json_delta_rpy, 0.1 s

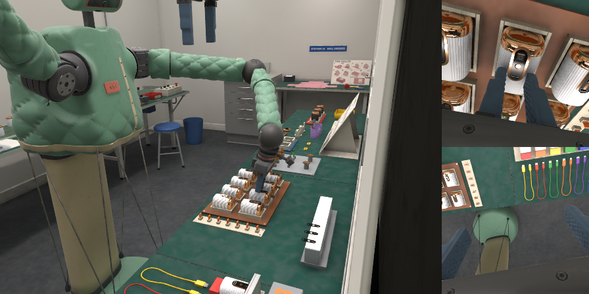R 676 -401 615, 0 0 -100, 0 -100 0, 110. L 707 19 72, -19 1 -98, -8 -100 0, 22. Camera 958 -1064 624, -33 89 -33, 94 34 -3

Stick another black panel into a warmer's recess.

{"right": {"position": {"x": -0.5, "y": -0.1, "z": 0.2}}, "left": {"position": {"x": -1.0, "y": -5.8, "z": 0.6}, "rotation": {"roll": -0.4, "pitch": -3.4, "yaw": 0.0}}}
